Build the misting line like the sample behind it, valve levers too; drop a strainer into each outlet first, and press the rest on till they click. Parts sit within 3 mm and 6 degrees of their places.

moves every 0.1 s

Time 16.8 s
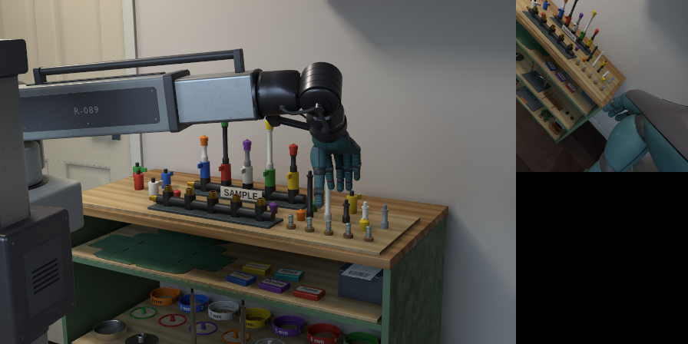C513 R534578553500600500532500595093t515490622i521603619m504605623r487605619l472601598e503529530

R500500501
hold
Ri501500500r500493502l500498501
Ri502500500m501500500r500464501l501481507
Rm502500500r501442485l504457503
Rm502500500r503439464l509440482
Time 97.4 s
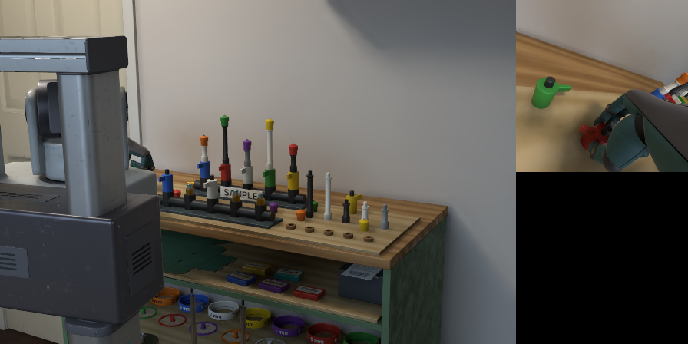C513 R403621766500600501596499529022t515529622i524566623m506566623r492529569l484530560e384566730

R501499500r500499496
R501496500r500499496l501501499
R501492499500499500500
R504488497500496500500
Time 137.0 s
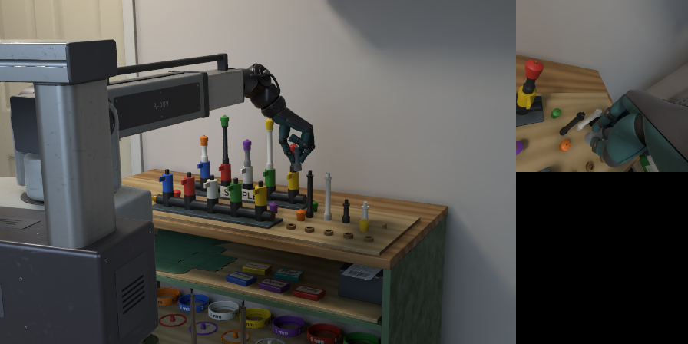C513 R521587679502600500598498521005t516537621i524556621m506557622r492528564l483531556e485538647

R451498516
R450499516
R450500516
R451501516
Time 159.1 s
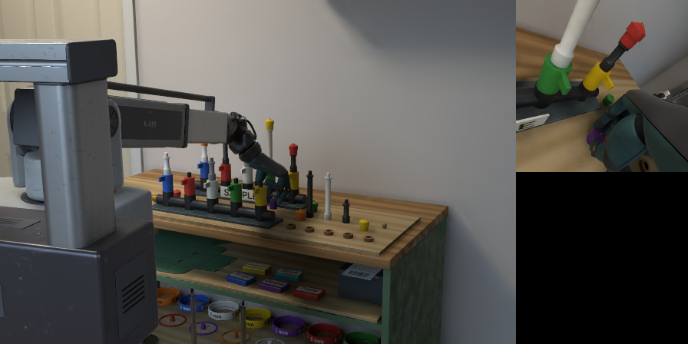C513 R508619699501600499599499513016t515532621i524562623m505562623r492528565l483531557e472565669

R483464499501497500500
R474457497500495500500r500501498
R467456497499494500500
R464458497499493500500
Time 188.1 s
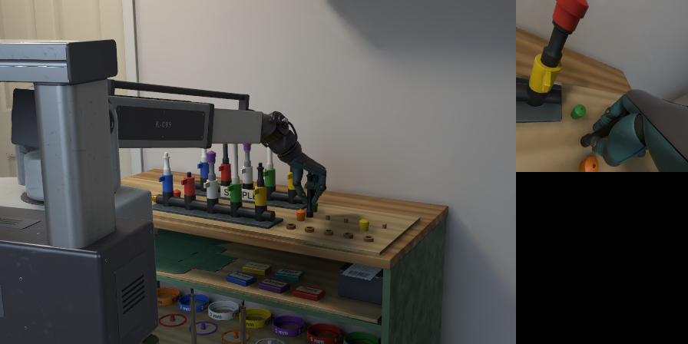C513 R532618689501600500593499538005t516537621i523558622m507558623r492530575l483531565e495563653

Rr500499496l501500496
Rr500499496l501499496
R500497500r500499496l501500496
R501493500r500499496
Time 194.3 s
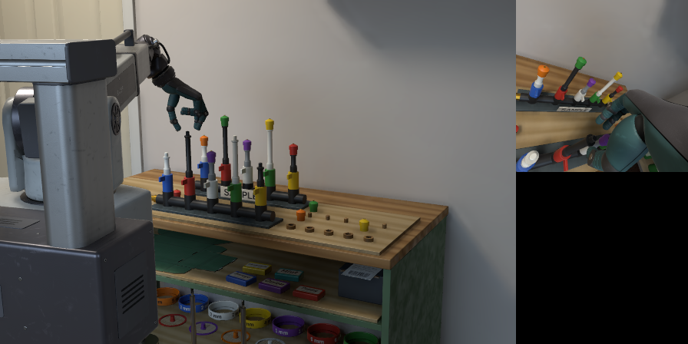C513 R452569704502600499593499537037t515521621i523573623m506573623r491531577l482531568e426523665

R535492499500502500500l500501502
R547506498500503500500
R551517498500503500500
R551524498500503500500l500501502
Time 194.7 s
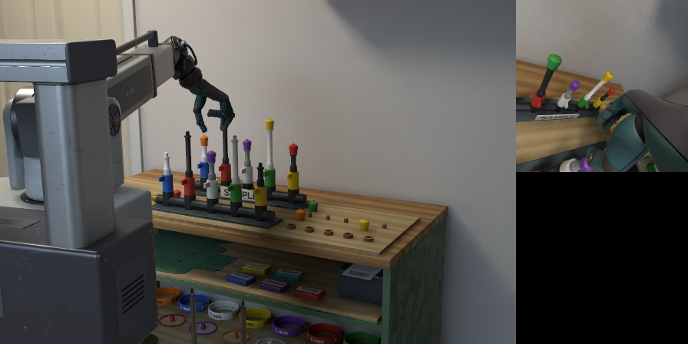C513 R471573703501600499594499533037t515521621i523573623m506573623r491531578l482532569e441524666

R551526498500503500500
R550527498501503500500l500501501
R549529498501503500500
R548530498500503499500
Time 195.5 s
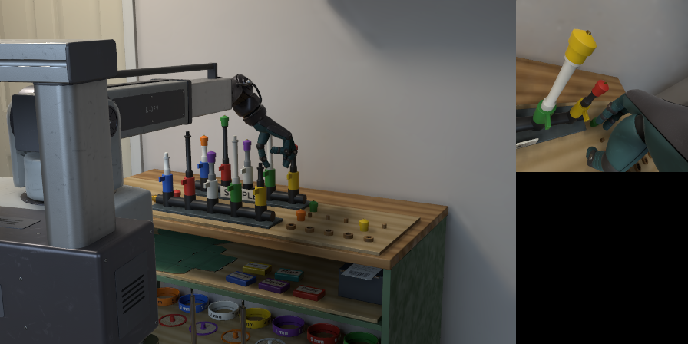C513 R513598702500600500597500525037t515521621i523573623m506573623r491531578l482532570e476545669

R545533498500503499500
R544533498
R542534498501502500500
R534530499501502500500
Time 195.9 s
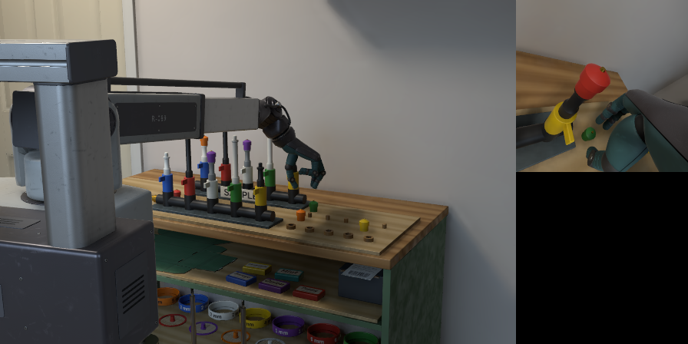C513 R531612702500600500598500522037t515521621i523573623m506573623r491531578l482532570e493558670

R524524500500502499500
R512514499
hold
R500500500
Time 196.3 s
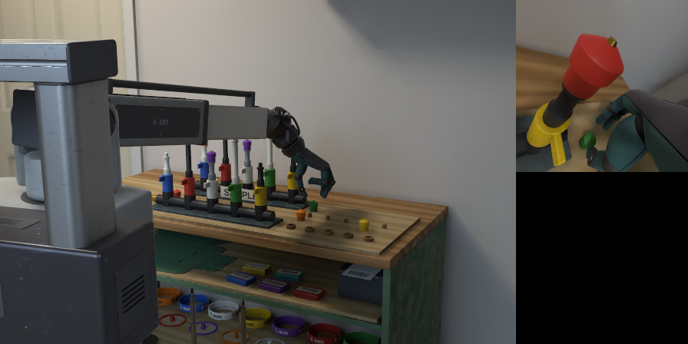C513 R536617702501600500598499521037t515521621i523573623m506573623r491531578l482532570e498564671

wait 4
R499500500
hold
hold
hold
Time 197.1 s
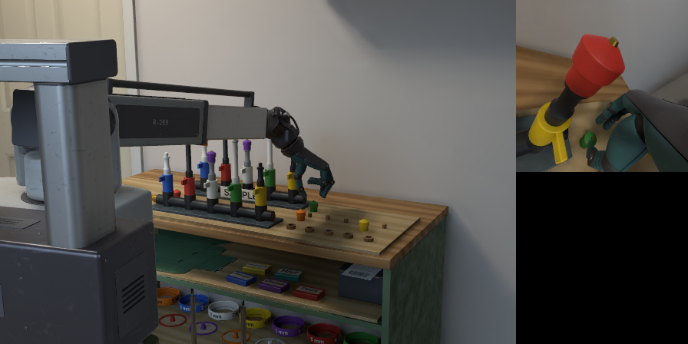C513 R536617702501600500598499521037t515521621i523573623m506573623r491531578l482532570e498564671

R500508501500500501500t500503501i500494500m500496500
R500514501t500504501i500492500m500494500
R501515501t500504501i500492500m500494500
R501512500t500505500i500492499m500494500
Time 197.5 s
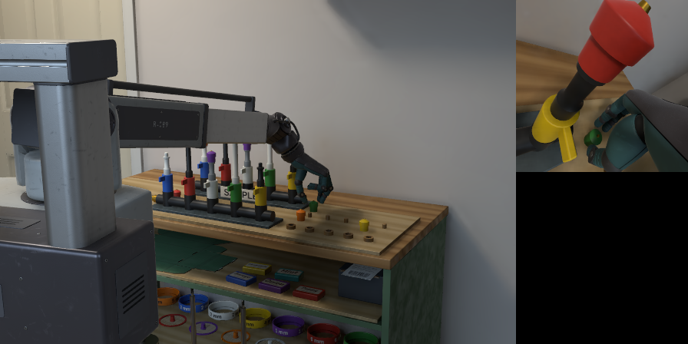C513 R535622702500600500598500521028t515525622i523566623m506568623r491531578l482532570e498567671

R500506500t500506500i500492499m500494500
R500502500t500506500m500494500
Rt500501499i500501500m500494499
Rt500507498i500498500m500497499
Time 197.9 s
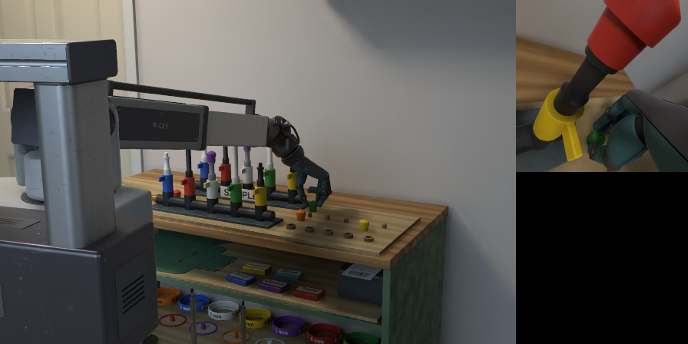C513 R536624702500600500598500521019t515527623i524561623m506562624r491531578l482532570e498569671

Rt502520493i499491498m500492496r500499497l501499498
Rt503526490i498488497m500489495r500499496l502499496
Rm500488495r500499496
Ri498489497m499487495r500499496l502499496
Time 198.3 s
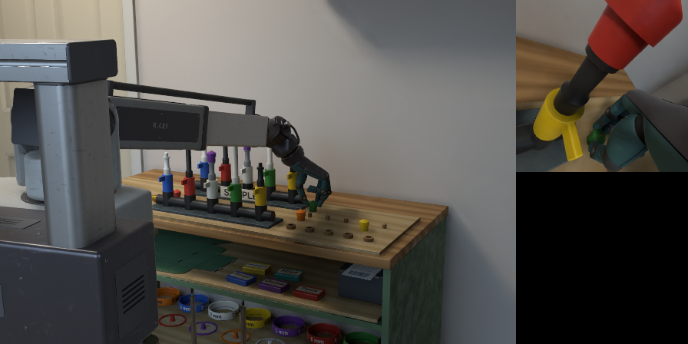C513 R535624702500600500598500521017t515530622i524560622m507562623r491530575l483531567e498569671

Rr500499496l501499496
Rr500499496l501499496
Rr500499496l501499496
Rr500499496l501500497
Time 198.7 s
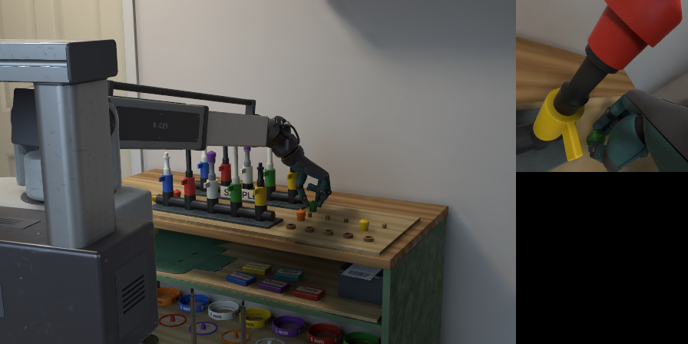C513 R536624702500600500598500521016t515529622i524560622m506561623r492529570l484530560e498569671

Rm500488494r500499496l501500497
Rr500499496
R500499500
R500496500r500500496l500501499
R500492500
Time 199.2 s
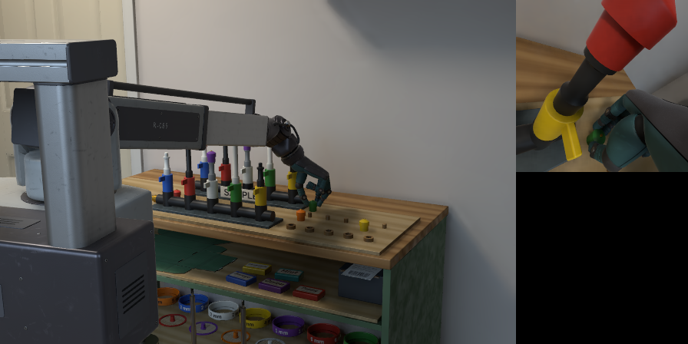C513 R535623702500600500598500521016t515529622i524560622m506562623r492528567l484530558e498568671

R497484500
R492475499500499500500
R481467497500498500500
R470463496500496500500
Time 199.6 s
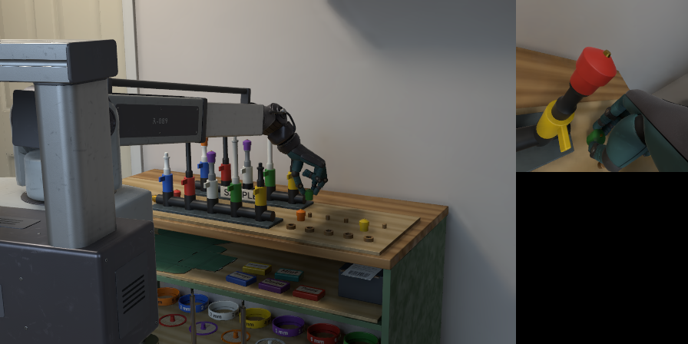C513 R531613701500600500598500522016t515529622i524560622m506562623r492528565l483531557e494559669

R463462496500496500500t502526489i498488496m499487494r500501498
R461464496500496501500t503529488i497486496m499485494
R458467497500495501500t503532486i497484495m499484492r500501497
R457468498500494500500t504533485m500483492
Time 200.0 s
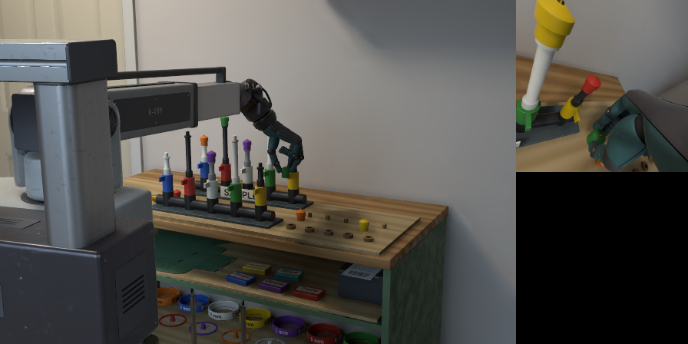C513 R514597699500600501596500529016t515530622i523560622m505561623r492529565l483531557e479546664

R456469498500495500500
R456471499499495501500t504533484
R455472501499494501500
R455472502500494500500
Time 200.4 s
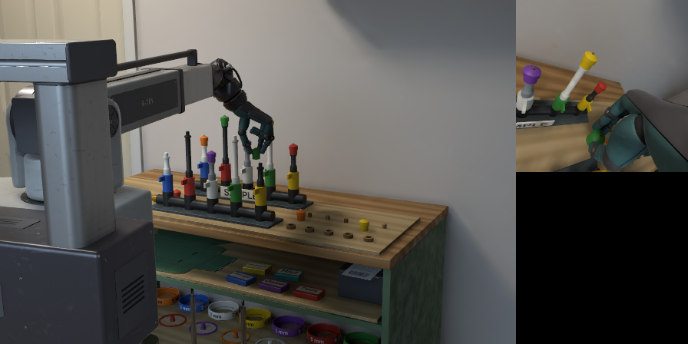C513 R495584698500600500593499536016t515529622i524559622m508561623r492529564l483531557e463535661

R454473502500494500500
R454473504500494501500
R454475506500494501500
R453476507500494501500
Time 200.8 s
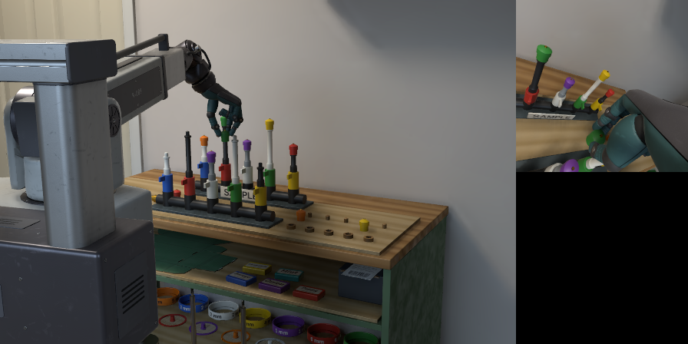C513 R474572699501600501590499544016t515529622i524559622m508561623r492529564l483531557e447525659

R453478509499494501500
R454482510499494500500t506534484m497483491
R462491509500495500500
R473499507500496501500
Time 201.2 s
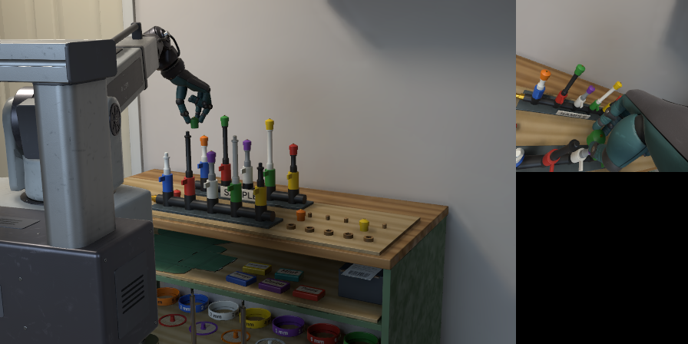C513 R454565702501600500586499552015t515529622i524559622m504561622r492529564l483531557e431519660

R487502505
R497501502
hold
hold
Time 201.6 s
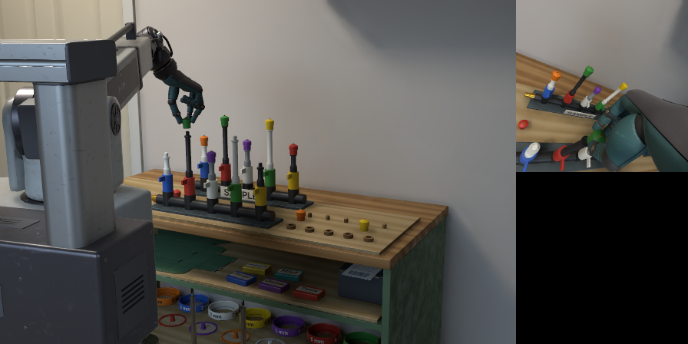C513 R450565703500600500585500553014t517530622i524558622m503560622r492529564l483531557e429519661

Rt502533484m502485493
hold
R502500500
R503500500
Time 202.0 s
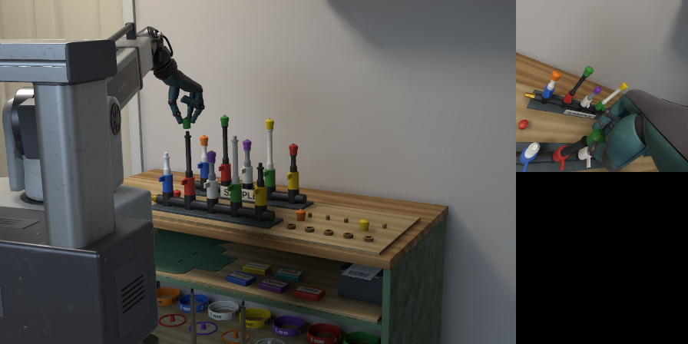C513 R451565703500600500585500553015t516530622i524558622m505561623r492529564l483531557e429519660

hold
hold
hold
R501502502
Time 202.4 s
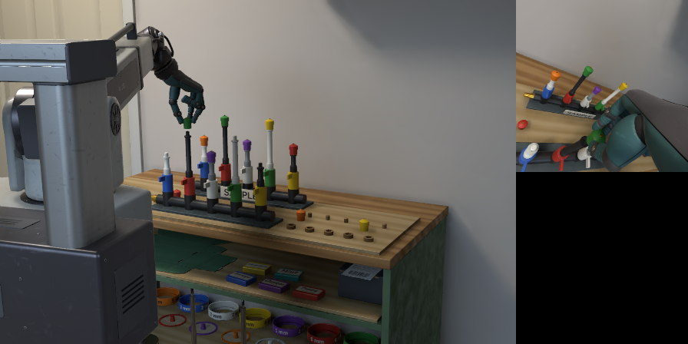C513 R451565703500600500585500553015t516530622i524558622m506561623r492529564l483531557e429519660

R501504504499500500500
R501504503
R501503501
R501506500
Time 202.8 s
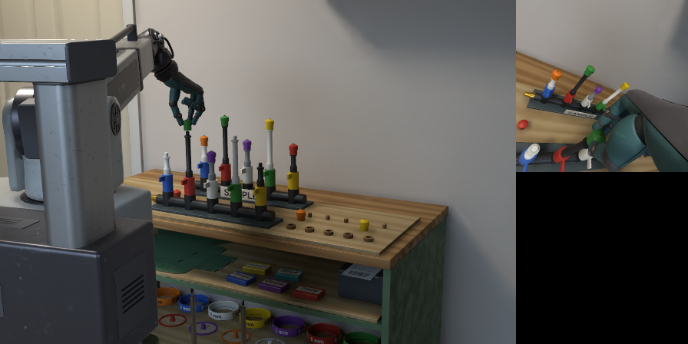C513 R451567704500600499585500553015t516530622i524558622m506561623r492529564l483531557e429520662

R501510500
R501511500
R501511500
R501511501
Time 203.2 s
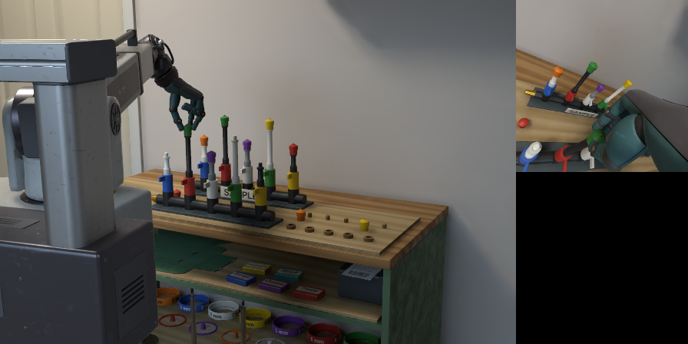C513 R451570704501600500585500553015t516530622i524558622m506561623r492529564l483531557e429523662

R501514501
R502514501
R502513501
hold
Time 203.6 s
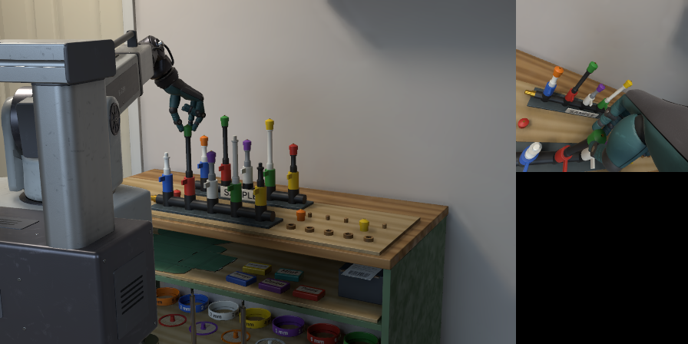C513 R451571704501600500585500553015t516530622i524558622m505561622r492529564l483531557e429524662

hold
R501508501t502518494i498493498m500492497r500500499l501500500
R501503501t500501500i500501500m500501500r500500499l501500500
R501501500t500499500r499500500l500500501
R501499500i500501500m500501500r499500500l500500501
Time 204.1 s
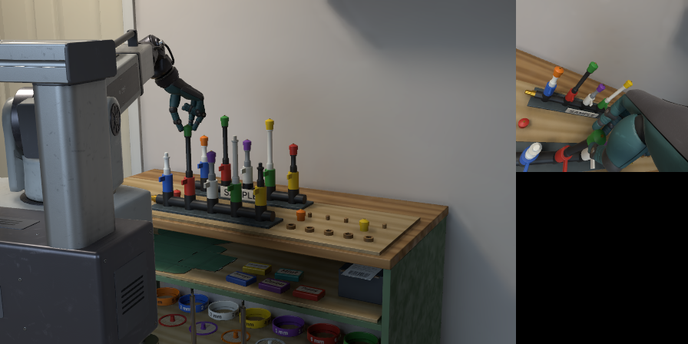C513 R451571704500600499585500553018t515528622i525559622m505562623r492529564l483531556e429524662

R501497500t500500499i500501500r500500499
R501496500i500501500m500501499r500500499
R501493500t500497500i500505501m500505500r500500501
R501489500t500494500i499511501m500510500r500500505l500500502
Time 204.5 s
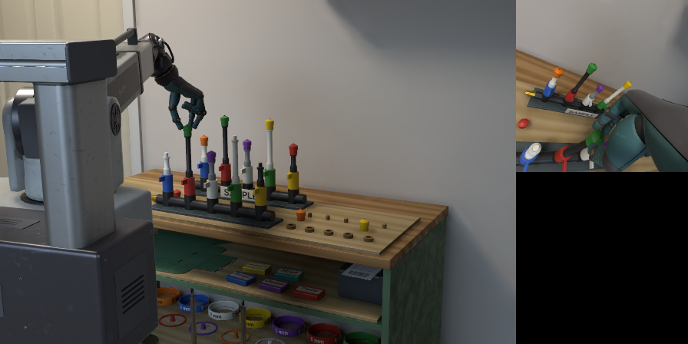C513 R451569704500600499585500553022t515527622i525561623m505564622r492529565l483531557e429522662

R502486500t500492500i499513500m501511500r500499506l500500509
R501485502t500496500i499509500m501507500r499501508l500500506
R497494511t500499500m501502500r499502508l500501506
R492506521t500501500i500501499m500499500r499502505
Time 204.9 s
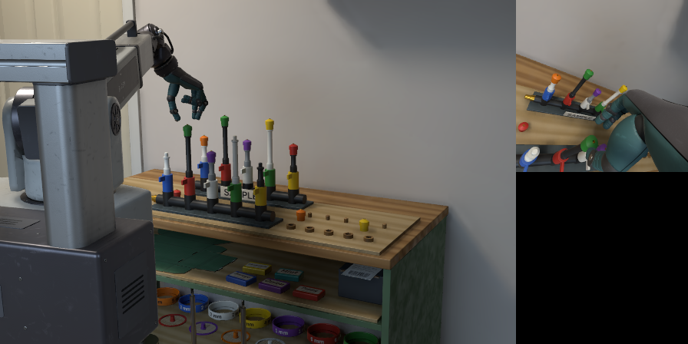C513 R450564706500600499585500553039t515520622i524574624m506575623r492530574l483531564e428518664

R489521528r500502504l499501507
R488532532r500501502
R488537532l500501504
R489539529501500500500
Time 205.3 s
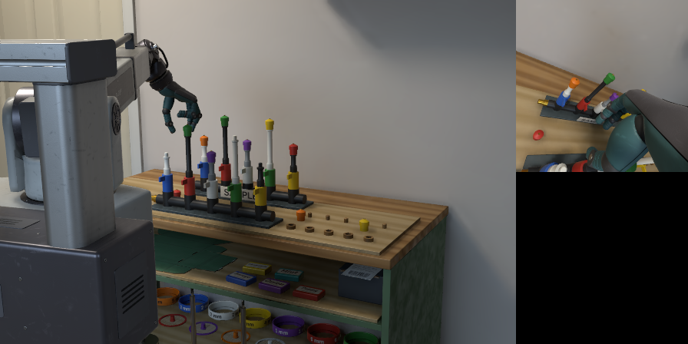C513 R444576719500600499585500553038t515521622i524574623m506574623r491531578l482532570e424528677

R490541526
R490542524
R491544522
R493545520
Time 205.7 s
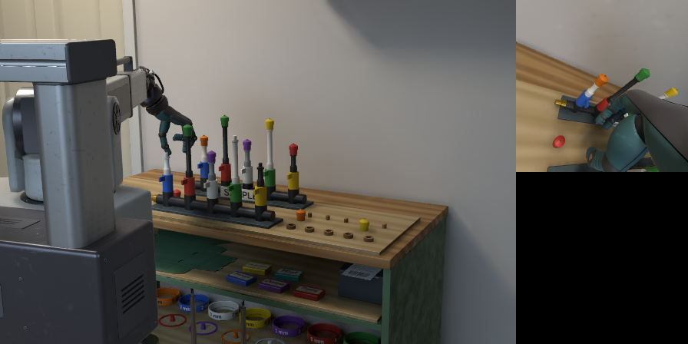C513 R439594729501600499585500553038t515521622i524574623m506574623r491531578l482532570e419544687

R495546516501500500500
R496545512
R497538507
R499529503
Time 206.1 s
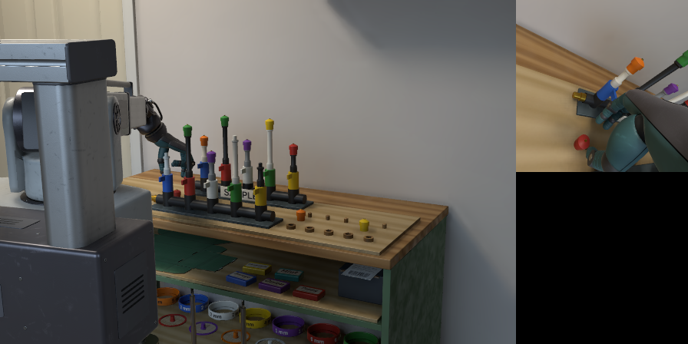C513 R437613735501600500585499553038t515521622i524574623m506573623r491531578l482532570e417560692

R501515500
R501504499
hold
hold
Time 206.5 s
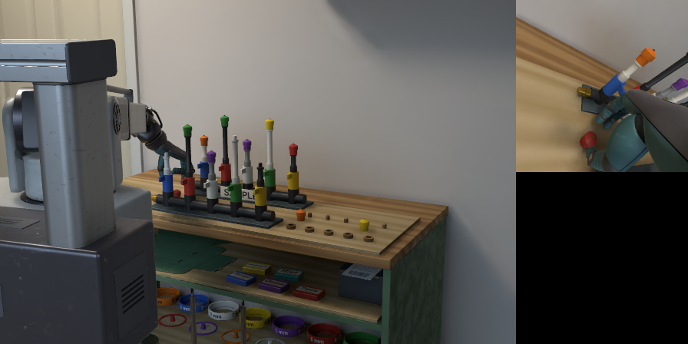C513 R437617735501600500585499553038t515521622i524574623m506573623r491531578l482532570e417564692

hold
hold
R502507501t500503500i500497500m500497500
R502514501t500505500i500496500m500496500
R502515501i500496500m500496500
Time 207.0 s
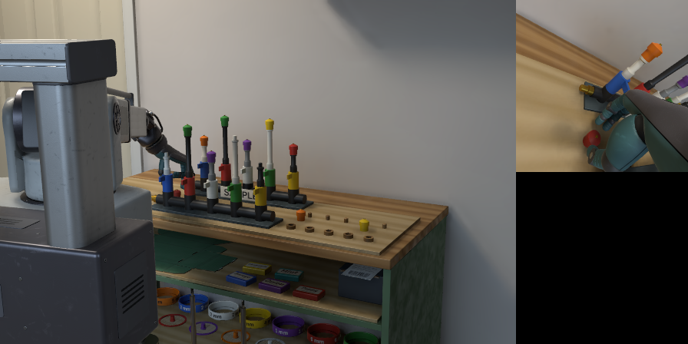C513 R437621735501600500585499553031t515524622i524571623m506570623r491531578l482532570e417566693

R502512500t500504500i500496500m500496500
R501506500t500503500i500496500m500496500
Rt500503500i500496500m500496500
Rt500504500i500495500m500496500
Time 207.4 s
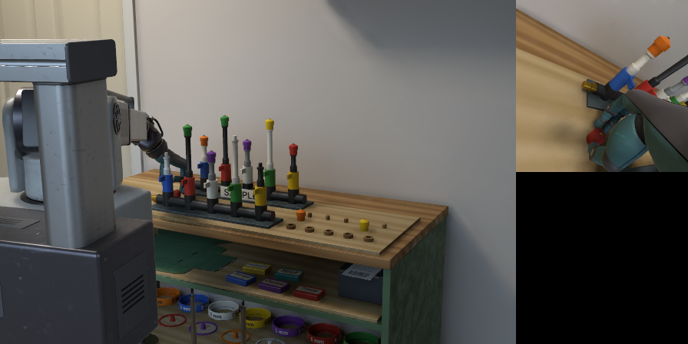C513 R437624735501600500585499553023t515528622i524566623m506566623r491531578l482532570e417569693

Ri500495500m500496500
Rt500504500i500495499m500496500
Rt500505498i500497499m500498499
Rt501518494i499492498m500493497r500499496l501500498
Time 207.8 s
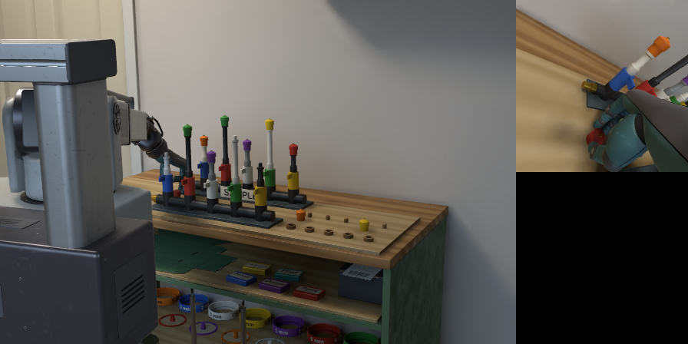C513 R437624735501600500585499553019t515529622i524563623m506564623r491531578l482532570e417569693

Rt503529487i498487496m499487494l501499496
Rt504531485i497484495m499485493r500499496
Rt504530486i497483495m499484493r500499496l502499496
Rt504528487r500499496l502500496
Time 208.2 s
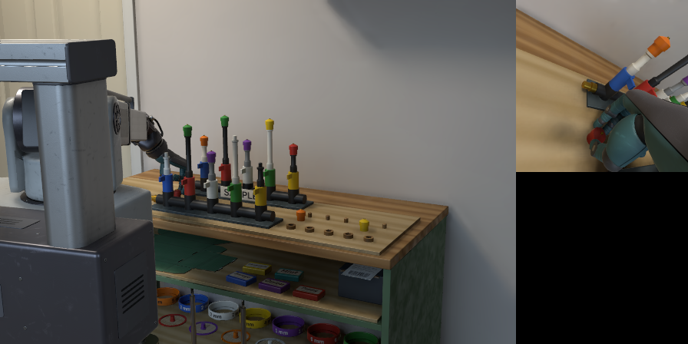C513 R437624735501600500585499553016t515532621i524563623m505563622r492530574l483531565e417569693

Ri497482495r500499496l501500496
Rr500499496l501499496
Rt503529486r500499496l500499496
Ri497484495r500499496
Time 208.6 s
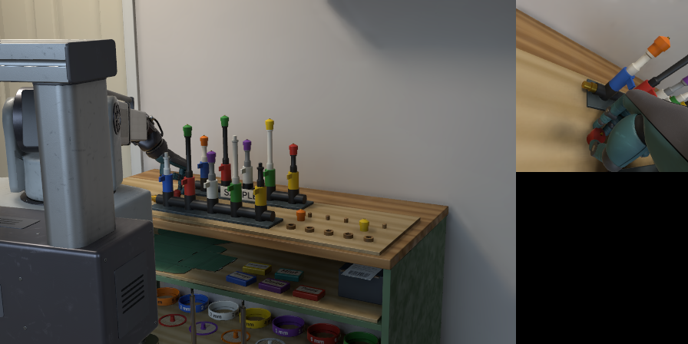C513 R437624735501600500585499553015t516532621i524562623m505562622r492529569l484530559e417569693

R501496500r500499496
R502491500r500500496l500501499
R503483500
R506475499500499500500
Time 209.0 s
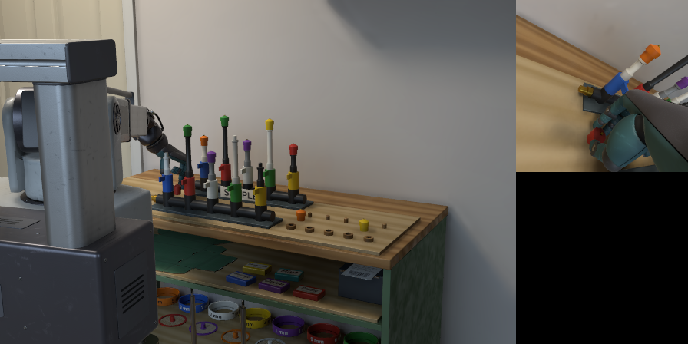C513 R437618735501600500584499554015t516532621i525562623m505562622r492529566l483531557e417565693

R514466496500497500500r500500497l501500500
R522459493500496500500
R528457490500495500500
R532459488500493500500
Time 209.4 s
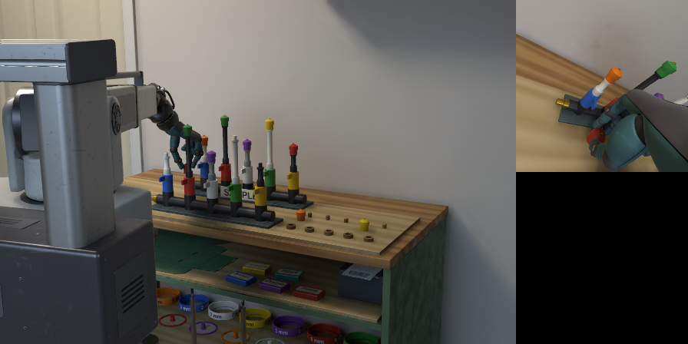C513 R447601732501600500581499559015t516532621i525562623m505562622r492528565l483531557e425551689

R535463485500492500500
R537466481500492500500
R537469477500492500500
R537471475500492500500
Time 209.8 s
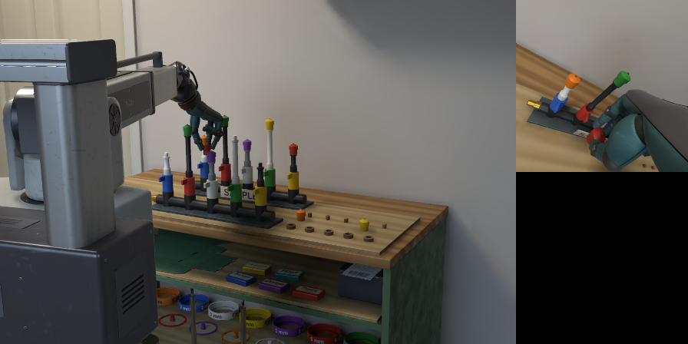C513 R463586724501600500573499569015t516532621i525562623m505562622r492528565l483531557e440538679

R536474472500492500500
R536477468500492500500
R535479465500492500500i496483494
R533482463500492500500
